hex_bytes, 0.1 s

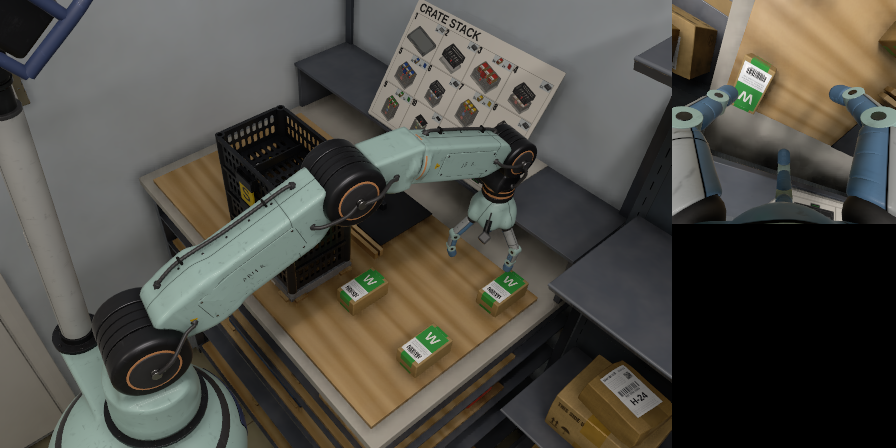R 298 943 856, -1 100 0, -63 0 78, 111, tips 0 -64 146, 55 32 147, -55 32 147. Base. Camera 1091, 0 71 70, 100 0 0

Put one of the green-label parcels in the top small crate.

7997708C8800800800381800800800800800800800800800800800800
